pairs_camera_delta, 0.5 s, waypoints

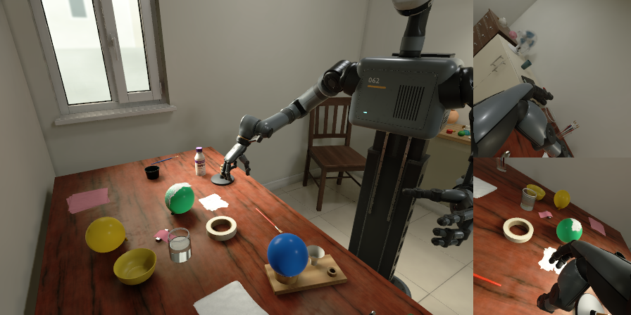R 8 78 1133, 22 91 36, -92 32 -23, 64, tips 17 6 123, 27 87 125, 6 87 124, -13 41 67. L 391 105 556, -100 0 4, 3 -44 90, 96, tips 17 13 122, 29 -106 124, 6 -107 125, -18 -107 121. Base. Camera 648, -1 -92 -40

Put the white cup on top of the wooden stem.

R: position x=+71 y=+54 z=-126 rotation rx=-5.1 ry=-30.4 rz=-14.4 grip=+1 thumb thumb_x=+0 thumb_y=+0 thumb_z=+0 index index_x=+0 index_y=+0 index_z=+0 middle middle_x=+0 middle_y=+0 middle_z=+0 ring ring_x=+0 ring_y=+0 ring_z=-1 | L: position x=+0 y=+0 z=+0
